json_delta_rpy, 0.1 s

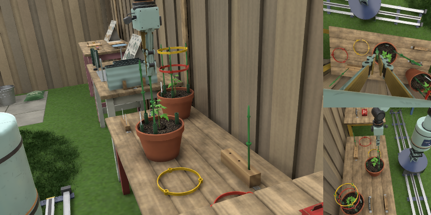R 270 -629 442, 0 0 -100, 100 -1 0, 13. Base. Camera -845 -318 699, 90 -28 -35, -32 -94 -8

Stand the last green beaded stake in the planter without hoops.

{"arm": {"position": {"x": -0.1, "y": -0.5, "z": 15.5}}}
